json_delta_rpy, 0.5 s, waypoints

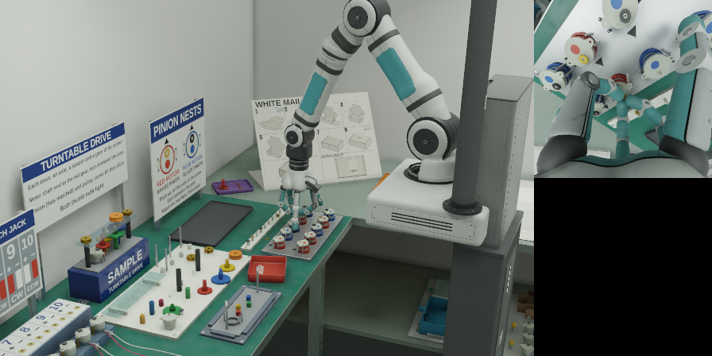R 468 -60 36, 0 0 -100, 100 4 0, 6, tips 0 -11 132, 100 -32 139, 7 9 132, -7 8 132, -101 -33 138. Camera -348 1736 885, 43 -83 -35, -89 -46 0

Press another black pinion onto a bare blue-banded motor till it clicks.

{"arm": {"position": {"x": 0.5, "y": 1.4, "z": 12.0}, "rotation": {"roll": 0.0, "pitch": 0.1, "yaw": 0.5}, "grip": 0.09, "thumb": {"thumb_x": 0.0, "thumb_y": -5.3, "thumb_z": 0.8}, "index": {"index_x": 6.3, "index_y": -2.5, "index_z": -3.9}, "middle": {"middle_x": 2.4, "middle_y": 3.5, "middle_z": -0.2}, "ring": {"ring_x": -1.7, "ring_y": 3.9, "ring_z": 0.9}, "little": {"little_x": -8.6, "little_y": -3.2, "little_z": -6.3}}}
